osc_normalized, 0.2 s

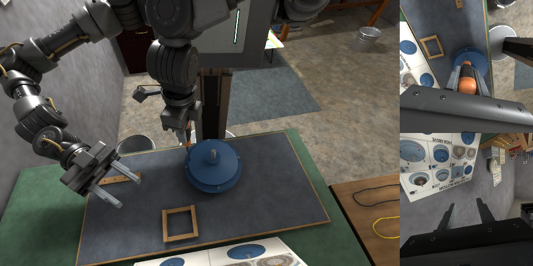R 601 -167 275, 47 88 -6, -88 47 0, 46. L 436 -60 251, 1 0 -100, -97 25 -1, 29. Base. Camera 736 9 672, -58 -6 -81, -5 100 -4

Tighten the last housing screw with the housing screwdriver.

[0.000, 0.000, 0.000, 0.000, 0.000, 0.000, 0.16, -0.022, 0.093, 0.091, -0.005, 0.002, 0.636, 1.00, 0.000, 0.000, 0.000]
